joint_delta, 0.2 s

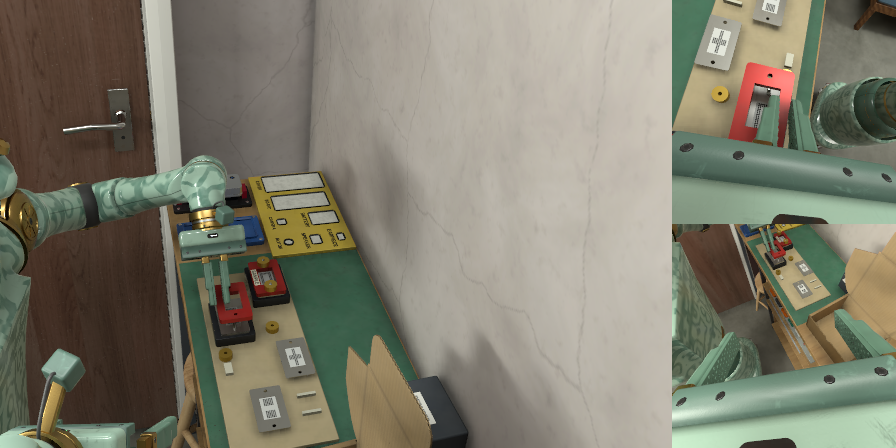R joints 76 54 0 123 -99 124 -54, 367 -223 342, 19 78 -59, 98 -12 17, 110. L joints 23 60 5 120 -112 105 -77, 434 282 81, 15 -66 -73, -98 -22 0, 12. Torso joints 221. Base. Camera 530 -745 970, 8 81 -58, 100 -5 6

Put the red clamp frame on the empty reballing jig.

R501500500500500500500500 L481507513495504504481497 B500500500
